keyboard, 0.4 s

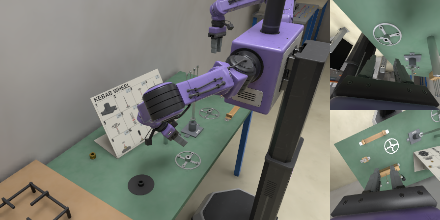R 272 524 1390, 1 99 -13, -71 -8 -70, 30. L 64 738 901, 62 75 21, -40 8 91, 50. Base. Camera 865, 0 55 84, 100 0 0

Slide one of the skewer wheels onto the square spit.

R> d15 f15 w41 i8 q11 j1 L> d4 f34 s2 i3 e7 l2
